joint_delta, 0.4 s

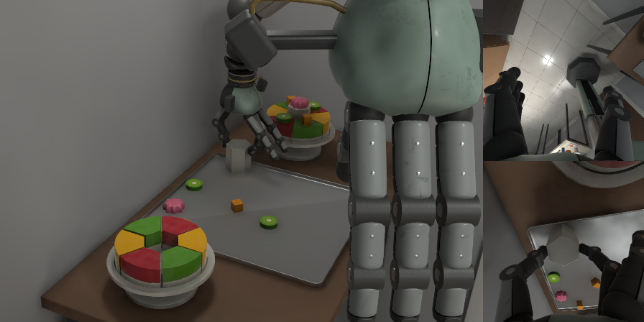R joints 79 66 -125 63 -47 14 -53, 440 -628 65, -1 0 -100, -84 55 1, 46, tips 0 -33 145, 23 101 130, 0 30 147, -23 100 132. L joints -11 137 23 117 -71 43 -132, 430 357 515, 0 0 -100, 0 -100 0, 126, tips 0 76 145, 23 -74 147, 0 -74 147, -23 -74 147. Torso joints 865. Base. Camera 542 699 741, -7 -88 -47, -100 6 4

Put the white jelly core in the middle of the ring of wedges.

R563538512564438465499483t500503499i500490507m500493499r500492507 L501499499501500500500500 B500500500
